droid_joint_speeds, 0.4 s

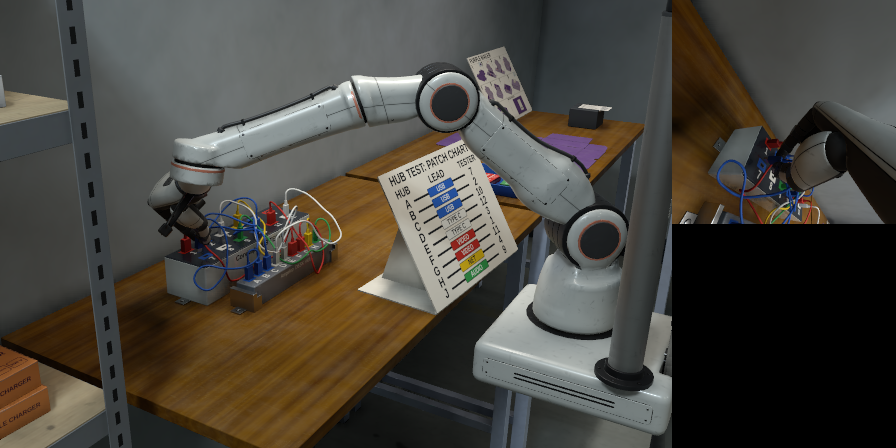R joints -36 43 67 -81 79 30, 747 250 1016, 4 -59 -81, 99 -7 10, 0, tips 22 51 176, 24 77 177, 10 64 89, -14 60 79, -31 60 72. Torso joints 506. Base. Camera -199 1270 1560, 49 -80 -36, -85 -52 1

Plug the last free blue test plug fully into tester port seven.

[0.07, -0.12, 0.19, 0.18, -0.24, 0.12, 1.00, 0.000, 0.000, 0.000, 0.000, 0.000, 0.000, 0.000, 0.000, 0.000, 0.000, 0.000, 0.000, 0.000, 0.000, 0.000, 0.000, 0.000, 0.000, 0.000]
